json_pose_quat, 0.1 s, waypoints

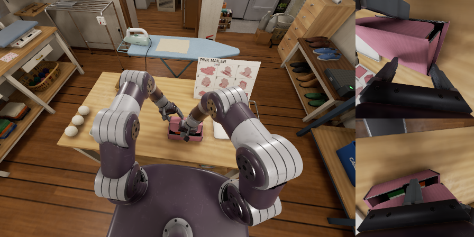R 381 31 96, -1 29 -96, -3 96 29, 0. L 488 88 101, 1 -45 -90, -2 89 -45, 84. Base. Camera 8 9 849, 54 7 -84, 13 -99 0
{"right": {"position": [0.381, 0.031, 0.096], "rotation": [0.004, 0.017, -0.989, -0.149], "gripper": 0.000}, "left": {"position": [0.488, 0.088, 0.101], "rotation": [0.005, -0.012, 0.973, -0.229], "gripper": 0.084}, "base": [0.000, 0.000, 0.000]}

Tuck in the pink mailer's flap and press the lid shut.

{"right": {"position": [0.398, 0.031, 0.097], "rotation": [0.004, 0.016, -0.985, -0.175]}, "left": {"position": [0.485, 0.088, 0.092], "rotation": [0.000, -0.012, 0.972, -0.236], "gripper": 0.085}}
